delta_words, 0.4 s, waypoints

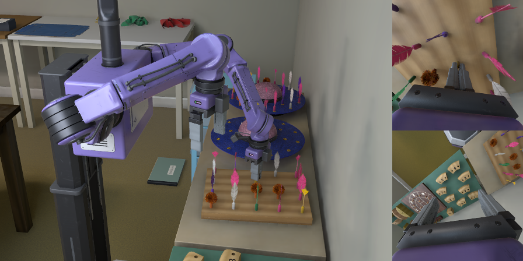R 31 527 1002, 0 100 0, 54 0 84, 94. L 215 896 1408, 0 100 0, 59 0 80, 6. Base. Camera 965, 0 45 89, 100 0 0

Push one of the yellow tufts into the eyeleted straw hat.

R right 0 L right 1 up 131 away 47 ccw 5 close 6 B500500500
